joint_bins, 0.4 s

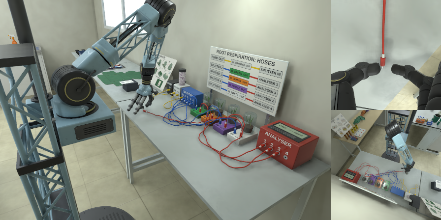R joints -6 55 41 110 -51 36 -124, 529 386 41, -8 6 -100, -93 -37 5, 22, tips 0 -23 158, 30 124 158, 0 22 160, -30 124 157. Torso joints 610. Base. Camera -23 -839 659, 46 78 -43, 86 -51 0

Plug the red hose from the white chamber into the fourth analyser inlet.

128 130 126 127 127 126 129 36 128 128 128 128 128 128 128 128 128 128 128 128 128 128 128 128
